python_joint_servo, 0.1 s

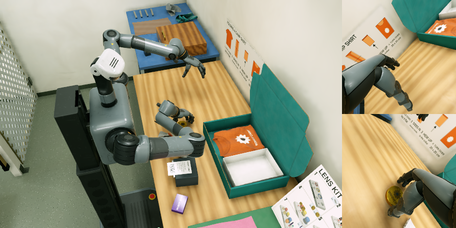R joints 74 12 -96 103 29 -75 97, 404 208 27, -1 -1 -100, 91 41 -1, 76, tips 17 1 124, 28 95 126, 6 93 124, -17 94 121. L joints 70 111 -79 118 97 -38 10, 537 413 200, -1 -1 -100, -96 26 1, 96, tips 17 13 122, 29 -106 123, 6 -107 124, -18 -107 121. Torso joints 633. Base. Camera 150 -934 1214, 12 72 -69, 97 -22 -6
right.servo_j([1.283, 0.206, -1.672, 1.802, 0.508, -1.305, 1.687])
right.gripper.move(0.076)
right.move_thumb(0.017, 0.001, 0.124)
right.move_index(0.028, 0.095, 0.126)
right.move_middle(0.006, 0.093, 0.124)
right.move_ring(-0.017, 0.094, 0.121)
left.servo_j([1.219, 1.936, -1.387, 2.068, 1.698, -0.660, 0.171])
left.gripper.move(0.096)
left.move_thumb(0.017, 0.013, 0.122)
left.move_index(0.029, -0.106, 0.123)
left.move_middle(0.006, -0.107, 0.124)
left.move_ring(-0.018, -0.107, 0.121)
torso.move(0.633)
base.move(0.000, 0.000, 0.000)

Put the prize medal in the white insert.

right.servo_j([1.280, 0.204, -1.676, 1.797, 0.505, -1.302, 1.688])
right.gripper.move(0.078)
right.move_thumb(0.017, 0.000, 0.124)
right.move_index(0.028, 0.096, 0.125)
right.move_middle(0.006, 0.094, 0.124)
right.move_ring(-0.017, 0.093, 0.121)
left.move_index(0.030, -0.106, 0.124)
left.move_middle(0.006, -0.107, 0.125)
